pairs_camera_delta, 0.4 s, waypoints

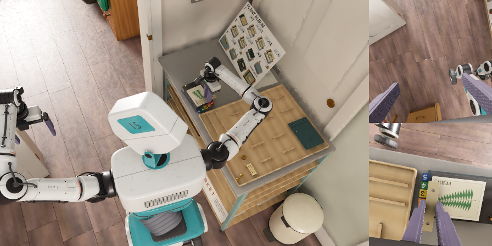R 121 -133 1736, -4 53 85, -46 -76 45, 21. L -595 53 1301, -4 52 85, 95 -23 19, 128. Base. Camera 1476, 4 -52 -85

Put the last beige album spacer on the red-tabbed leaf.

R: position x=-41 y=-79 z=+48 rotation rx=+0.6 ry=-0.9 rz=-1.5 grip=-9 | L: position x=+0 y=+0 z=+0 rotation rx=+0.0 ry=+0.1 rz=+0.0 | base forward=+0 left=+0 turn_left=+0.0
